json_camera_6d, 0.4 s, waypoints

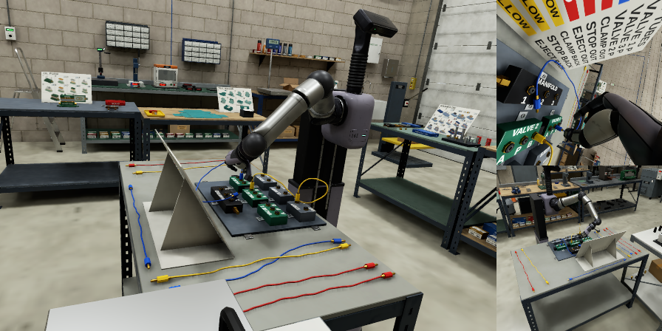R -30 16 1173, 26 47 85, -91 -19 38, 11, tips 12 23 105, 12 56 106, 6 36 63, -8 34 56. Base. Camera 503, 8 -95 -29
{"arm": {"position": [-0.030, 0.016, 1.173], "rotation": [-0.337, 0.863, -0.377, -0.906, -0.188, 0.379], "gripper": 0.011, "thumb": [0.012, 0.023, 0.105], "index": [0.012, 0.056, 0.106], "middle": [0.006, 0.036, 0.063], "ring": [-0.008, 0.034, 0.056]}, "base": [0.000, 0.000, 0.000]}

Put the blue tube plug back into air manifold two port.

{"arm": {"position": [-0.049, 0.100, 1.210], "rotation": [-0.424, 0.842, -0.332, -0.836, -0.223, 0.502], "gripper": 0.011, "thumb": [0.012, 0.022, 0.105], "index": [0.013, 0.056, 0.106], "middle": [0.006, 0.036, 0.062], "ring": [-0.008, 0.034, 0.055]}, "base": [0.000, 0.000, 0.000]}
